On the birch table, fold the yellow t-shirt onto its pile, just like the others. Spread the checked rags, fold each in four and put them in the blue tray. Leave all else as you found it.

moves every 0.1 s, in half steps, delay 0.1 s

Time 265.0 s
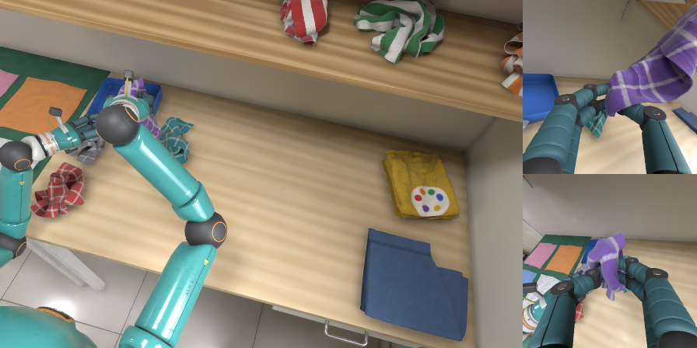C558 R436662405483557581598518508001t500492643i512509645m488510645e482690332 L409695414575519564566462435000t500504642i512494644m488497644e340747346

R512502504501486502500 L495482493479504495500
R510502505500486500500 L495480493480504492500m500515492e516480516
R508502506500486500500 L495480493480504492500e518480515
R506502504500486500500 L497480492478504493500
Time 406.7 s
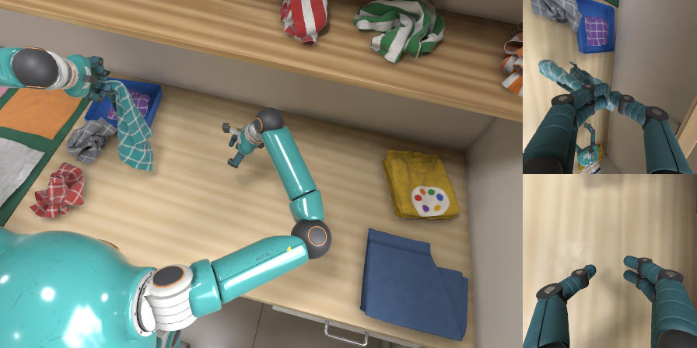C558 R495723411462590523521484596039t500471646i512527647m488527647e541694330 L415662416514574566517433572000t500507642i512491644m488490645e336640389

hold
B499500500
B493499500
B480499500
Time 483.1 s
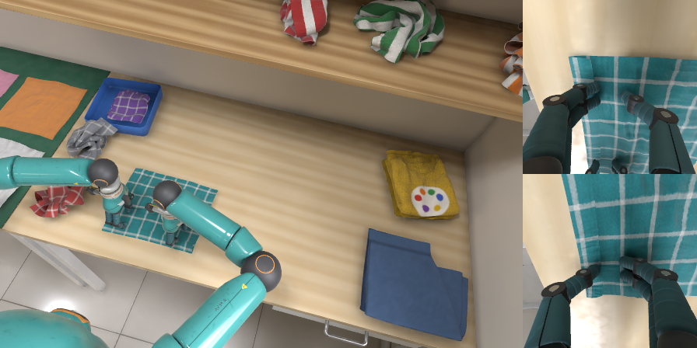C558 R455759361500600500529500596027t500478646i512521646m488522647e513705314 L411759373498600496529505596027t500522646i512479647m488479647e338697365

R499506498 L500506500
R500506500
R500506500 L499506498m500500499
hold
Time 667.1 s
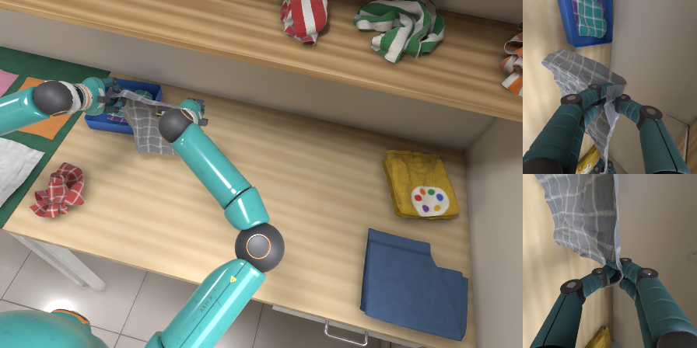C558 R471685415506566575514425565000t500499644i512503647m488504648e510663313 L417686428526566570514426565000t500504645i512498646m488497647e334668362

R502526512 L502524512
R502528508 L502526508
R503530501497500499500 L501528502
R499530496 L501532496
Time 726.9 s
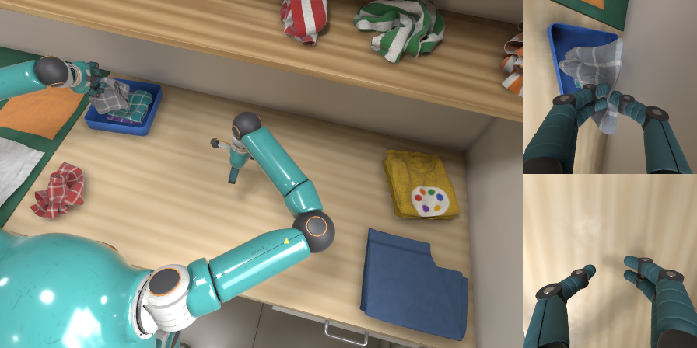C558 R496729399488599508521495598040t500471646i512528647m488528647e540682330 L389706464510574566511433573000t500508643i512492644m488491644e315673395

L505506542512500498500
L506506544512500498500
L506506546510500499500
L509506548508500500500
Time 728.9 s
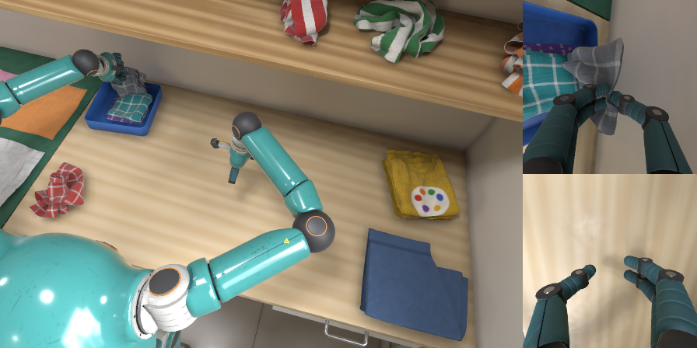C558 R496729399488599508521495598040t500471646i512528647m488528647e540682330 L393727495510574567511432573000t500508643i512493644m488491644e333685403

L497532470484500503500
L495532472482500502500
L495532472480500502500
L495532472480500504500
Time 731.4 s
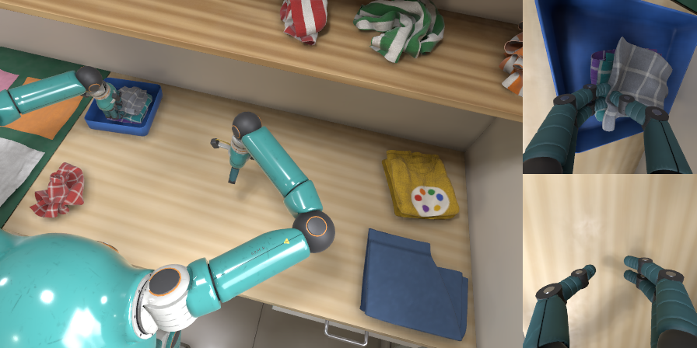C558 R497729399488599508521495598040t500471646i512528647m488528647e541682330 L390750472505594534514466593000t500508643i512493644m488491644e331689403

L500502494
L500502494
Lt500479488i500515492m500517492
Lt500485492i500511495m500512495
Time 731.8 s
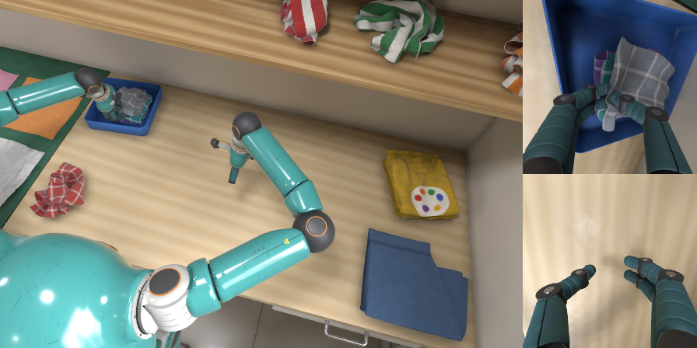C558 R496729399488599508521495598040t500471646i512528647m488528647e541682330 L390750471505594534514466593000t500508643i512493644m488491645e330689402

L500498500t500488494i500508496m500510496
Lt500493497i500505498m500506498
L500496500t500502501i500496501m500498501
L500494500t500509502i500491502m500493502
L499492498498500501500t500509502i500491502m500492502
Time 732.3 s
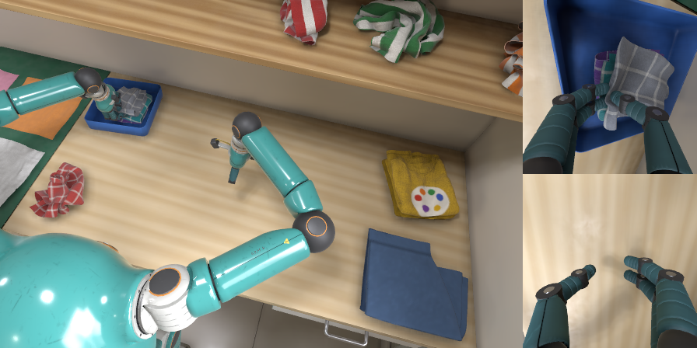C558 R496729399488599508521495598040t500471646i512528647m488528647e541682330 L390750471505594534514466593002t500510644i512491645m488490645e330689402

L499492496494500500500t500509502i500492501m500493501
L501490496492500500500t500505501m500495500
L501486496494500500500m500498500
L501484496494502500500m500499500
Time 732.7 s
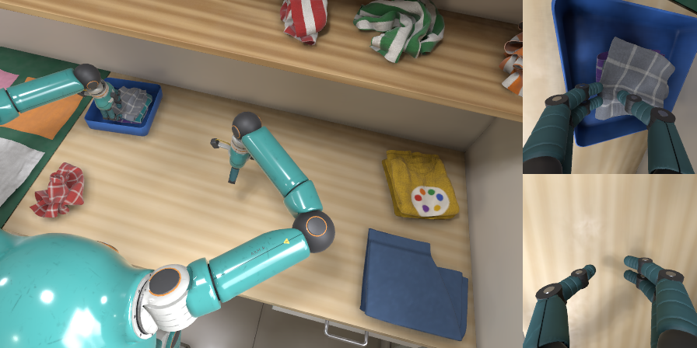C558 R496729399488599508521495598040t500471646i512528647m488528647e541682330 L390747470505595530514470594021t500520646i512482646m488482647e331688403

L497484499
L500486500498500501500
L498486501
L498486501
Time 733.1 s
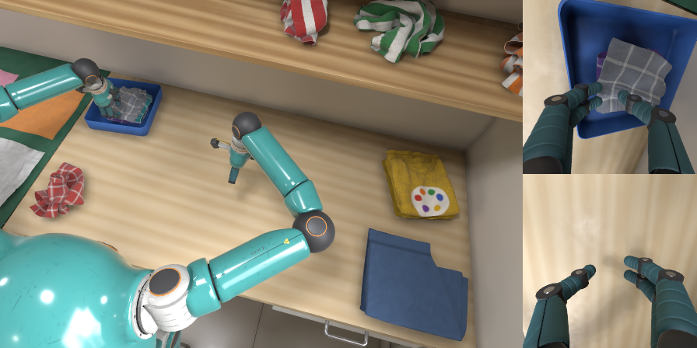C558 R496729399488599508521495598040t500471646i512528647m488528647e541682330 L389744469505596527514472595021t500520646i512481646m488482647e331687403

L496486501
L497484503
L495484506
L494484506
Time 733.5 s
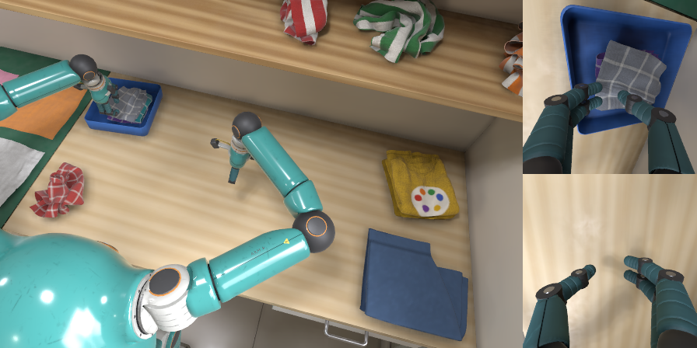C558 R496729399488599508521495598040t500471646i512528647m488528647e541682330 L389741470505596527514472595021t500520646i512481646m488482647e331685403

L494484506
L494484506
L494486506
L494486506
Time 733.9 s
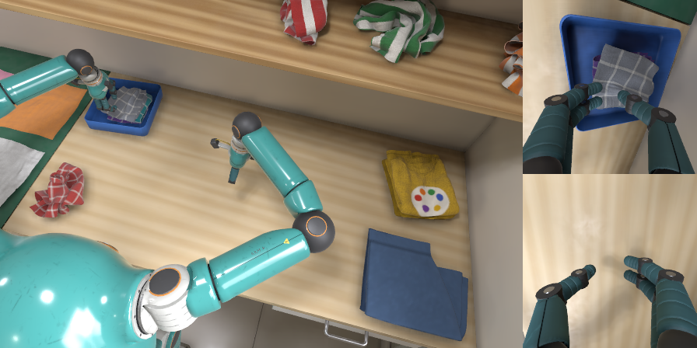C558 R496729399488599508521495598040t500471646i512528647m488528647e541682330 L387737471505596527514472595021t500520646i512481646m488482647e331684403

L492486509
L492486509
L494488508503500501500
L494488508
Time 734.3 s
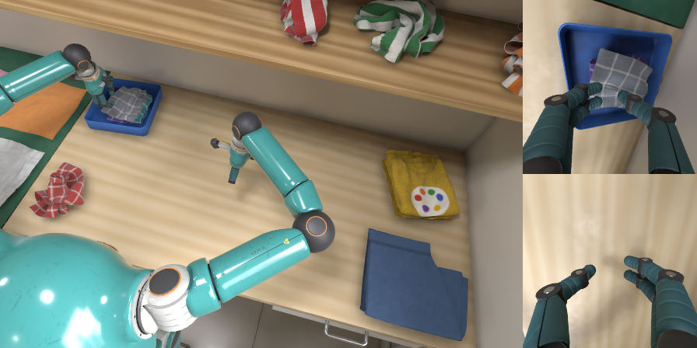C558 R496729399488599508521495598040t500471646i512528647m488528647e541682330 L386734473504596528514472595021t500520646i512481646m488482647e331683403

L494488506
L495490506
L495492506
L497492505
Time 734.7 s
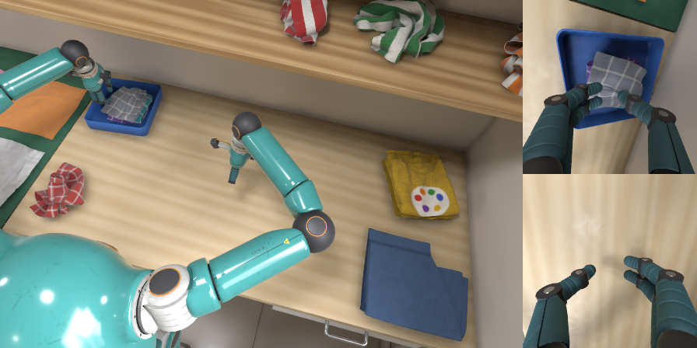C558 R496729399488599508521495598040t500471646i512528647m488528647e541682330 L384732474504596528514471595021t500520646i512481646m488482647e332682403

L499494504502500499500
L499498503
hold
hold
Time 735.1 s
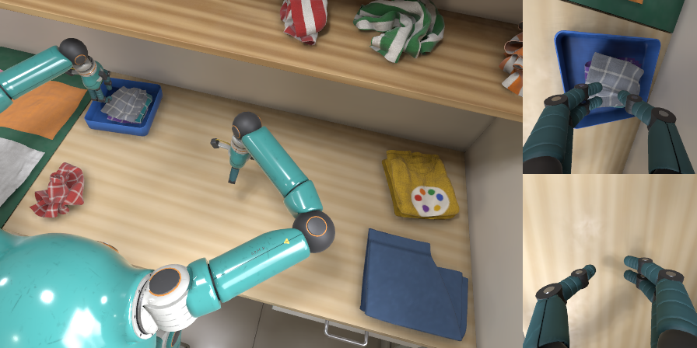C558 R496729399488599508521495598040t500471646i512528647m488528647e541682330 L384731475504596529514470594021t500520646i512481646m488482647e331682403

B499500500
B492500500
B479499500
B465498499
B453497499
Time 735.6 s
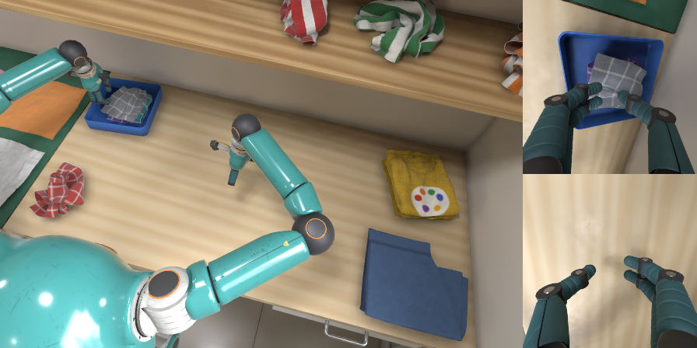C558 R495729394488599508521495598040t500471646i512528647m488528647e539682322 L383732470504596529514471595021t500520646i512481646m488482647e330682395

B445497499
B441497499
B441497499
L500500500 B445497499
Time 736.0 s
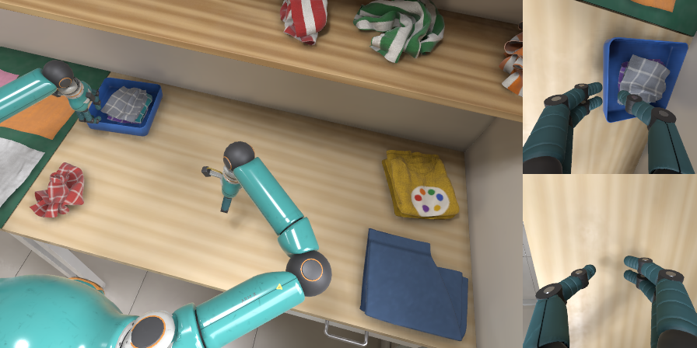C558 R492729372488599508522495598040t500471646i512528647m488528647e535682304 L380731449504596529515471594021t500520646i512481646m488482647e327682377

B454497499
B466498499
B479499500
hold
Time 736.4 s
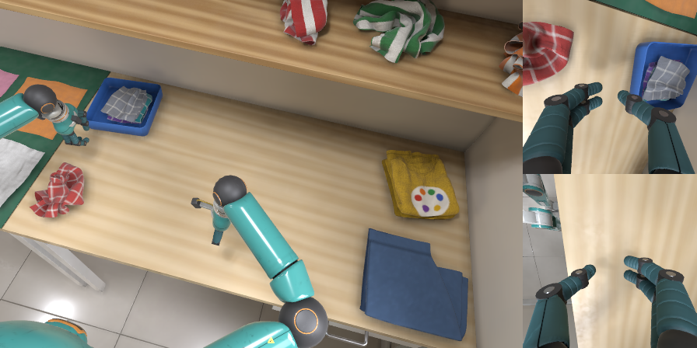C558 R488729350488599509522494597040t500471646i512528647m488528647e531682281 L376731427505595530515470594021t500520646i512481646m488482647e323682355

hold
hold
hold
hold
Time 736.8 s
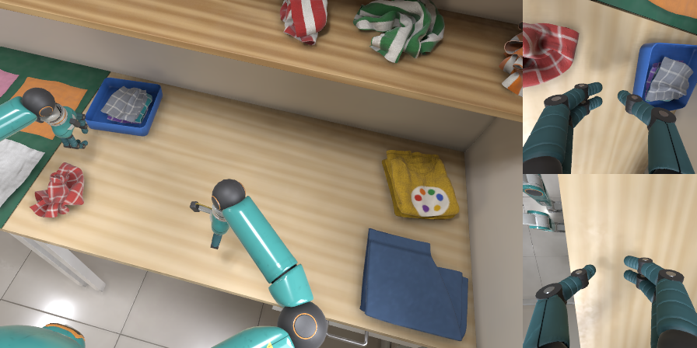C558 R488729351488599508522495597040t500471646i512528647m488528647e531682281 L376732428504596529515471594021t500520646i512481646m488482647e323682355

hold
hold
L491490490496494501500t500501500i500499500m500499500
L480476477494490500500t500502500i500498500m500497500
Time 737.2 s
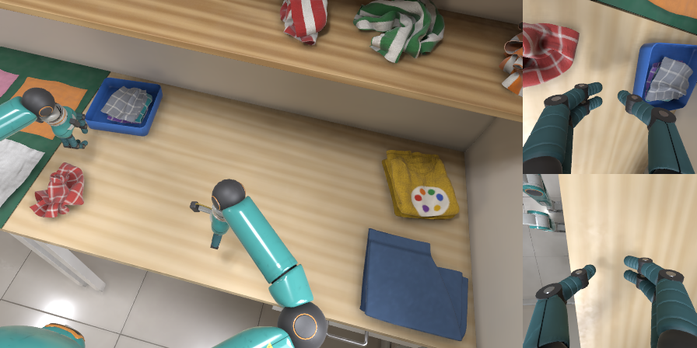C558 R488729350488599508522495597040t500471646i512528647m488528647e531682281 L376731427504596529515470594021t500520646i512481646m488482647e323682355

L473466467492486501500
L469466462487482500500t500503500i500497500m500497500
L465468457487478500500
L462472453487476500500t500503500i500497500m500497500
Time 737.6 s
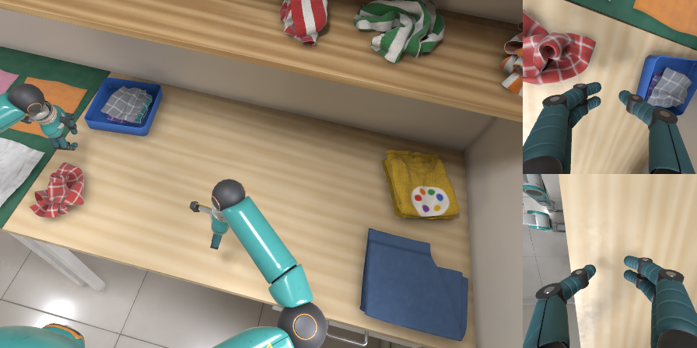C558 R488729350488599508522495597040t500471646i512528647m488528647e531682281 L369724419501598522503478597027t500523646i512479646m488479647e316678352

L460474448485474500500
L461480443485474500500t500502500i500497500m500497500
L460488439487474498500i500498500
L461498439489474497500t500502500i500498500m500498500e451490472
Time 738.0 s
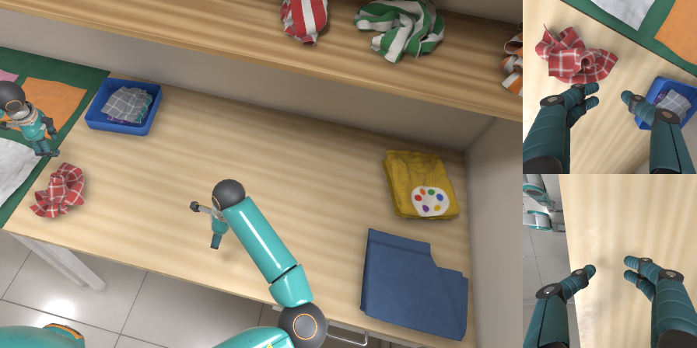C558 R488729350488599508522495597040t500471646i512528647m488528647e531682281 L361719407498599513484487598032t500525646i512476646m488476647e307675348

L463506438489472497500e452490469
L466512440491472497500i500499500m500499500e455494470
L466522441491474497500i500499500e454502469
L470524445493476498500e455500466
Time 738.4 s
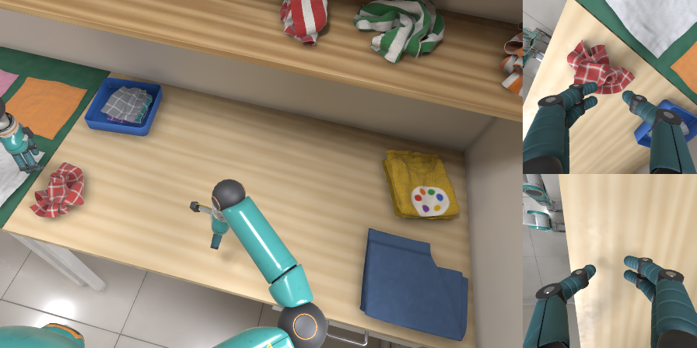C558 R488729350488599508522495597040t500471646i512528647m488528647e531682281 L353721394498600506464494593035t500527646i512474647m488474647e296674341

L473530448493478498500
L478530452493480498500t500501500m500499500
L481530462495482497500
L486526471497486497500
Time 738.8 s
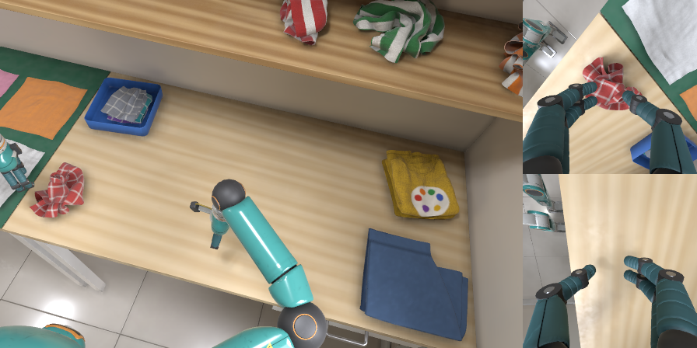C558 R488729350488599508522495597040t500471646i512528647m488528647e531683281 L347727383499600501449499586036t500527646i512474647m488474647e289674334

L492516482
hold
hold
hold
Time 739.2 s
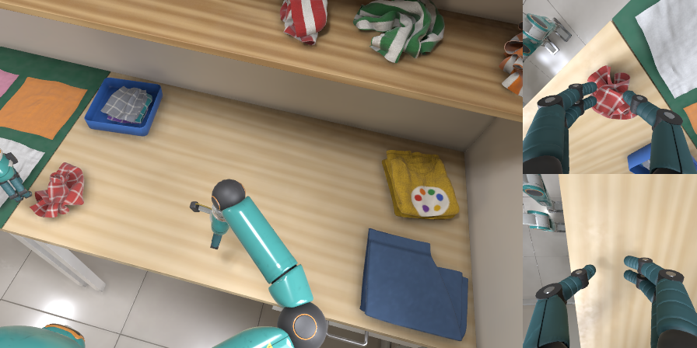C558 R488729350488599508522495597040t500471646i512528647m488528647e531683281 L346730379500600500445500584037t500528646i512474647m488473647e287674333

hold
hold
L501498502
hold
hold
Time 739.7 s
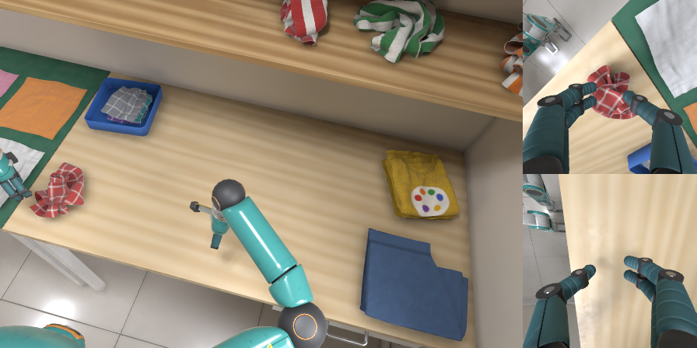C558 R488729350488599508522495597040t500471646i512528647m488528647e531683281 L346730380500600500445500584037t500528646i512474647m488473647e287674333

hold
L500508500t500499500m500501500
L498516501t500498500i500501500
L497520499t500499500
L499522498t500499500
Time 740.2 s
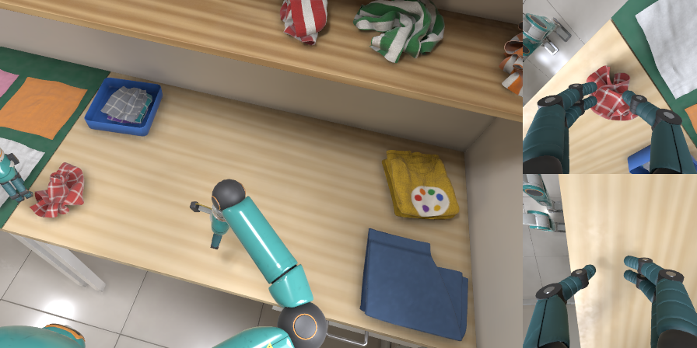C558 R488729350488599508522495597040t500471646i512528647m488528647e531683281 L346733380500600500445500584035t500526646i512474647m488474647e287675333

L499526498i500501500m500501500
L500530500t500499500
L500532500t500496499i500503500m500503500
L499532498t500498500i500502500
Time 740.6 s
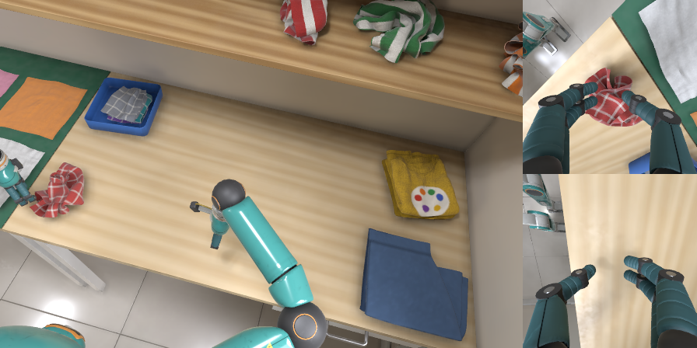C558 R488729350488599508522495597040t500471646i512528647m488528647e531683281 L345738380500600500445500584034t500526646i512475646m488475647e287677333

L499532498t500496499i500502499m500503499
L499534498t500500501i500500501m500501500
L499534498t500501500i500501500
L499532498t500501500i500499500
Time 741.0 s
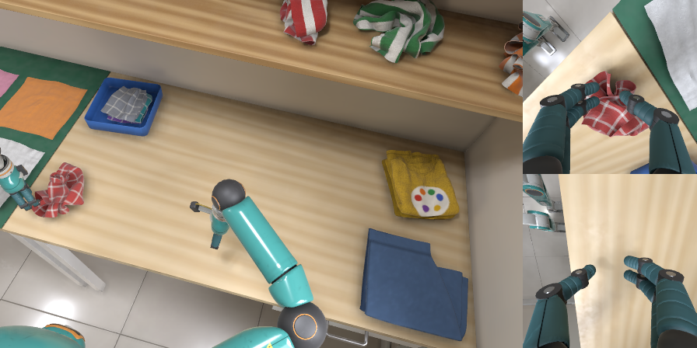C558 R488729350488599508522495597040t500471646i512528647m488528647e531683281 L345745379500600500445500584029t500523646i512477647m488477646e287679333

L500532500i500501500m500501500
L500530500t500499500
L500528500t500496499i500503499m500503499e501502504
L499526498t500499500i500501500m500501500
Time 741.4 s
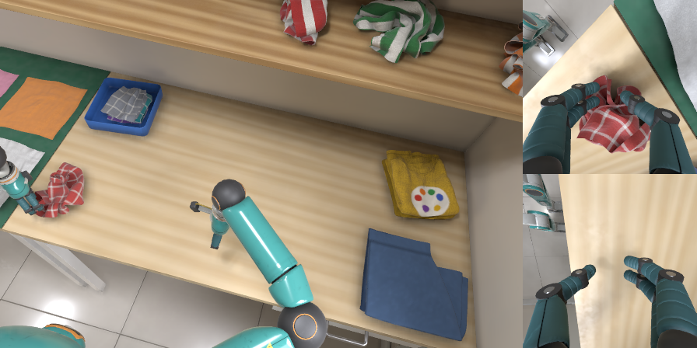C558 R488729350488599508522495597040t500471646i512528647m488528647e531682281 L345753379500600500445500584027t500522645i512478646m488478646e287681334

L500522500
L501522497
L502516499
L500514500
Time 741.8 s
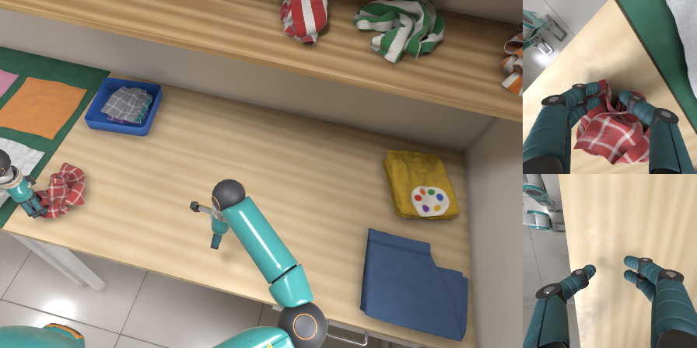C558 R488729350488599508522495597040t500471646i512528647m488528647e531682281 L346757379500600500445500584027t500522645i512478647m488479647e287683335

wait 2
L500500500
hold
Lt500498500i500503500m500502500
L502500499t500495499i500504499m500504499
L504500501t500488496i500509497m500510497
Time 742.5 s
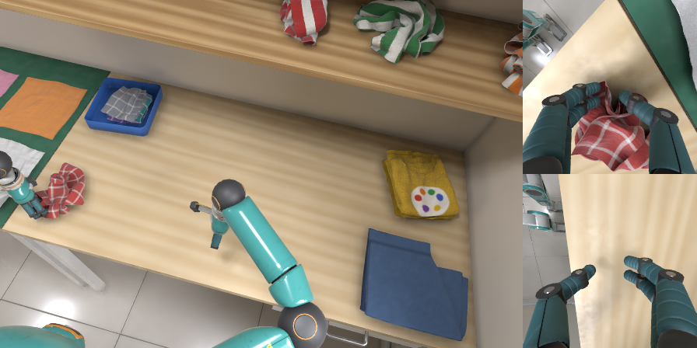C558 R488729350488599508522495597040t500471646i512528647m488528647e531682281 L346758379500600500445500584023t500520645i512480646m488480646e287683335

Lt500480491i500516494m500516494
L504500501t500477489i500519493m500519493
L504500501
L504500501t500491497i500508498m500509498
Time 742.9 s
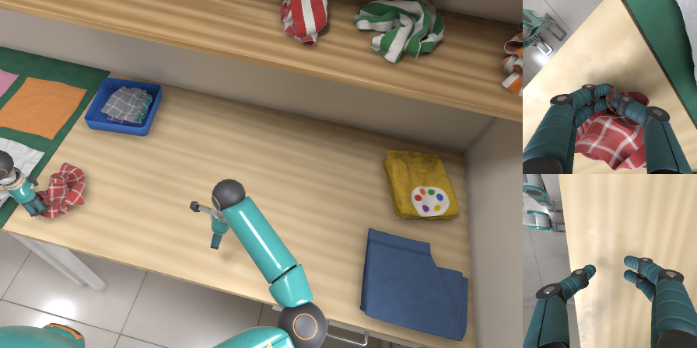C558 R488729350488599508522495597040t500471646i512528647m488528647e531682281 L347758379500600500445500584000t500504639i512493642m488493642e288683335

Lt500495499i500505499m500506499
Lt500498501i500503500m500504500
Lt500499501i500502500m500503500
hold
Lt500497500i500504499m500505499
L501500497t500496499i500505499m500506498
Lt500493497i500508497m500508496
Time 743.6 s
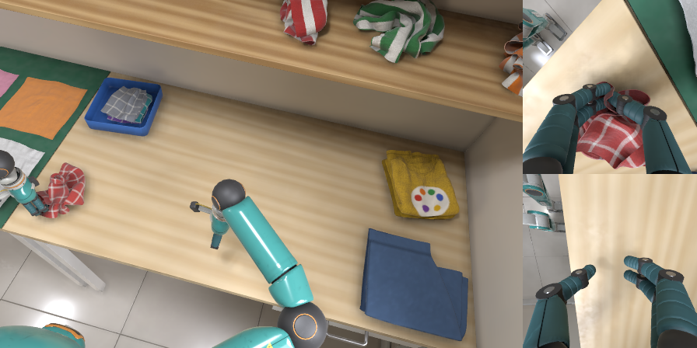C558 R488729350488599508522495597040t500471646i512528647m488528647e531682281 L347758379500600500445500584000t500504642i512493645m488493645e288683335

Lt500484491i500515493m500516492
Lt500480488i500518491m500519490
hold
Lt500481488i500517491m500519490
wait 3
R498498501504496499500 L502492499
R499496503508492498500 L502486499501500502500
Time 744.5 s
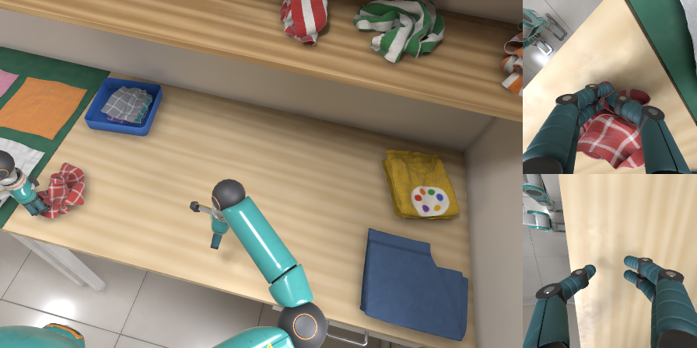C558 R488729350488599508521494597040t500471646i512528647m488528647e531682281 L347758379500600500445500584000t500502641i512496644m488493645e288683335

R497496503510490497500 L500480500
R497496505511490496500 L501478502503500501500
R497494505512490498500 L503476501503502501500
R497494503512488498500 L503474501503502501500
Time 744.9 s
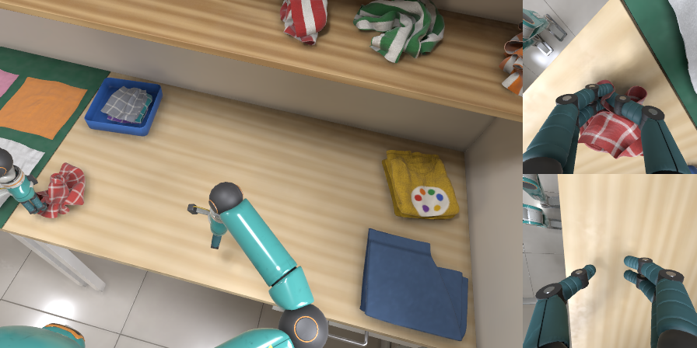C558 R487728351489598515514486598040t500471646i512528647m488528647e532682279 L347754379499600501445499584000t500502641i512496644m488493645e288682335

R495496504514488498500 L505472503503502501500
R496496506514488498500 L505470503503502503500
R496494506515488500500 L508468504503504503500
R496492506515488500500 L508468504503504503500
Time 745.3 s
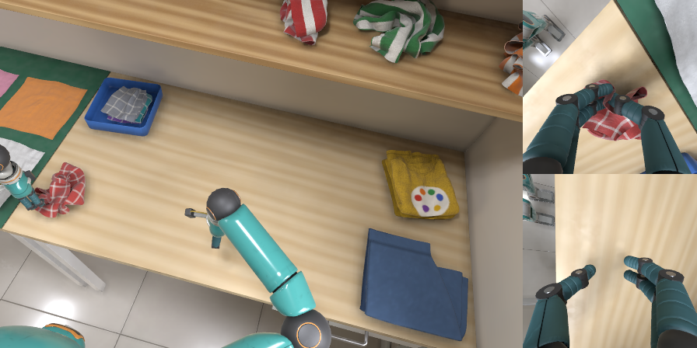C558 R486727352489597524505477597040t500471646i512528647m488528647e533682276 L348748379498600503447496585000t500502641i512496644m488493645e288680335

R496494506513490502500 L508466504505504503500
R496494506513492502500 L508462504505504503500
R494494506514492504500 L508460506505504503500
R494492506514492506500 L510458505506506504500
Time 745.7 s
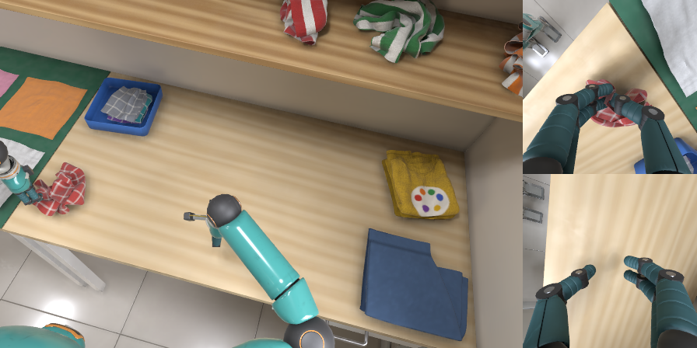C558 R485725354486593533498467594040t500471646i512528647m488528647e534681273 L350740380496600507450492586000t500502641i512496644m488493645e289678336

R494494506513494506500 L514458506506508504500
R493496504513498506500 L520456508506510504500e518480511
R493496504511500509500 L522456510506510506500e519482513
R493496504509502514500 L526452509508512506500
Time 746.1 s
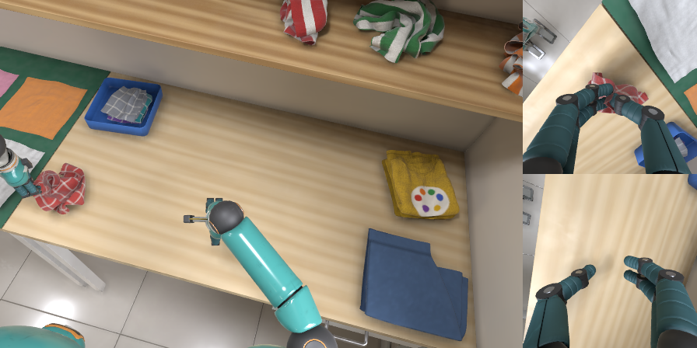C558 R483724355481589541496457590040t500471646i512528647m488528647e535681269 L353730382493599512456486589000t500502641i512496644m488493645e293674338

R492494507507504517500 L530452509509514508500
R491496505506506519500 L533450512509514508500
R491496505505510522500 L536450514509514508500
R493496504504512524500 L538450513511516507500
